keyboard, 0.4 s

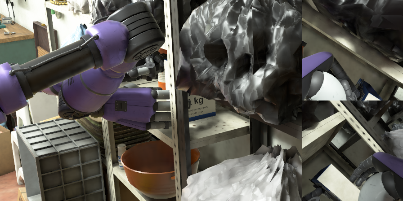R 28 510 1624, 69 17 70, 71 -1 -70, 97, tips 26 20 217, 37 144 219, 7 144 219, -22 144 213, -48 148 191. L 25 429 1691, 85 17 -50, -53 33 -78, 0, tips 37 -77 141, 30 -82 218, 10 -76 130, -18 -70 116, -39 -68 104. Camera 614, -2 31 95, 100 7 0

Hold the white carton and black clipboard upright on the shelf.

R> d26 w13 x16 thumb 0 3 0 index 0 -5 0 middle 0 -5 0 ring 0 -5 0 little 0 -4 0
